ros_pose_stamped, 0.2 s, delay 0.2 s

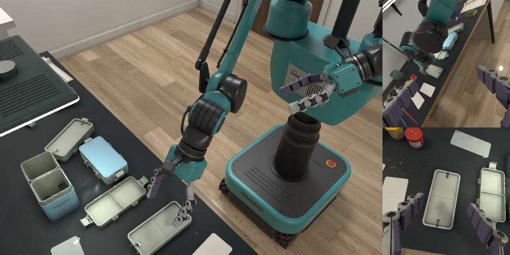R 816 73 74, 51 0 -86, 0 -100 0, 91. L 484 134 269, 70 -52 -50, -71 -62 -35, 116. Camera 1043 426 757, -47 -53 -70, -75 66 0
right_pose: {position: {x: 0.8160, y: 0.0730, z: 0.0738}, orientation: {x: -0.964, y: -0.002, z: -0.265, w: 0.001}}
right_gripper: {position: 0.0913}
left_pose: {position: {x: 0.4841, y: 0.1343, z: 0.2695}, orientation: {x: 0.748, y: -0.435, z: 0.498, w: 0.057}}
left_gripper: {position: 0.1160}

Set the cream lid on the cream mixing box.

right_pose: {position: {x: 0.8361, y: 0.0802, z: 0.0338}, orientation: {x: -0.964, y: -0.002, z: -0.266, w: 0.002}}
right_gripper: {position: 0.0910}
left_pose: {position: {x: 0.4844, y: 0.1344, z: 0.2693}, orientation: {x: 0.748, y: -0.435, z: 0.498, w: 0.057}}
